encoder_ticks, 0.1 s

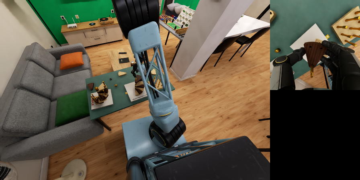R joints -24 31 -31 118 25 37 102, 623 -17 927, 0 -2 -100, -57 -82 1, 61, tips 0 -42 175, 30 30 178, 0 43 179, -30 30 177. Torso joints 499. Base. Camera 9 186 1638, 54 -14 -83, -25 -97 0
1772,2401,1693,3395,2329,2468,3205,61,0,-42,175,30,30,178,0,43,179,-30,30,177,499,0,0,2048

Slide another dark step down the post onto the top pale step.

1791,2428,1717,3401,2354,2433,3185,46,0,-16,168,30,22,176,0,21,174,-30,18,174,499,0,0,2048
